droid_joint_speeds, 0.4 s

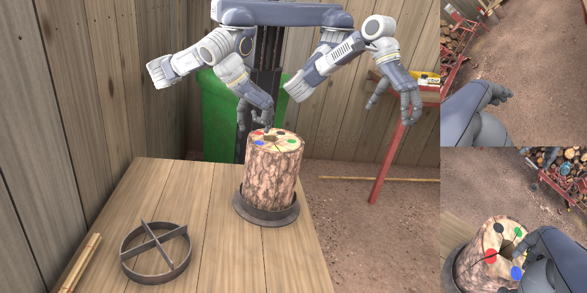R joints 67 78 -65 88 105 -89 -46, 467 -285 257, -1 0 -100, 38 92 0, 31, tips 15 15 124, 15 79 125, 7 44 74, -10 40 66, -21 39 59. L joints -52 69 43 93 -57 -98 -8, 542 78 302, 0 0 -100, -99 -17 0, 96, tips 15 12 123, 21 -106 124, 4 -106 125, -13 -107 122, -28 -104 102. Torso joints 551. Base. Camera 1109 -599 586, -83 28 -48, 29 95 5

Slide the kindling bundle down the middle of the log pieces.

[0.30, -0.07, 0.05, -0.13, -0.12, 0.16, 0.52, 0.71, 0.000, -0.004, 0.000, 0.000, 0.006, 0.000, 0.000, 0.000, 0.000, 0.000, 0.000, 0.000, 0.000, 0.000, 0.000, 0.00, 0.00, 0.00, 0.00, 0.00, 0.00, 0.00, 0.00, 0.000, 0.000, 0.000, 0.000, 0.000, 0.000, 0.000, 0.000, 0.000, 0.000, 0.000, 0.000, 0.000, 0.000, 0.000, -0.001, 0.000, 0.000, 0.000]
